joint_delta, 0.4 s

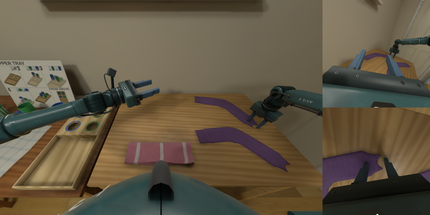R joints 88 60 -113 58 -77 69 -118, 499 -531 113, 0 0 -100, -92 -40 0, 43. L joints 67 55 -78 118 -165 0 -121, 490 36 361, 48 -88 0, -88 -48 -2, 60. Torso joints 344. Base. Head 0 43. Camera 111 0 596, 73 0 -68, 0 -100 0

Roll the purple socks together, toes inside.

R497502500503500495501485 L501499499500500500500500 B500500500 E500500
